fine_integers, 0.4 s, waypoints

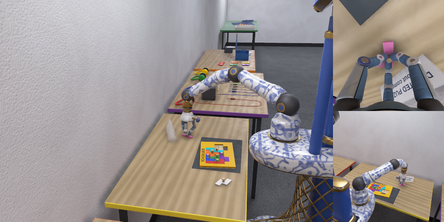R 604 -235 26, 0 0 -100, 90 44 0, 6, tips 0 -10 146, 10 6 146, -9 5 146. Base. Camera 269 1596 899, 23 -90 -36, -97 -24 -3
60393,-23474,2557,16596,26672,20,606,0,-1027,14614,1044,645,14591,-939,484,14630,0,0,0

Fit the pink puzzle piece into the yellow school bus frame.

60182,-23299,6007,16481,26741,23,0,0,-24,14014,-214,-88,13825,461,-216,13730,1,11,0
